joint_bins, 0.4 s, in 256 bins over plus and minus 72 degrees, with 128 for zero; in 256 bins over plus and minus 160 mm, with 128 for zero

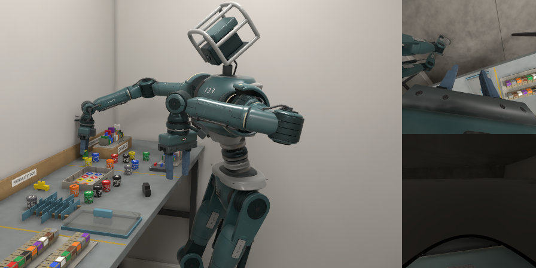R joints 90 57 -111 62 -82 64 -157, 544 -482 923, 11 -2 -99, -31 -95 -1, 50. L joints 127 87 -117 125 -82 98 -26, 327 370 1080, -1 0 -100, 90 43 -1, 50. Torso joints 459. Base. Camera 643 1436 1457, -33 -92 -23, -94 33 4

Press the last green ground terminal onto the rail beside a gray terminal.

128 128 128 128 128 128 128 51 128 128 128 128 128 128 128 115 128 128 128 128
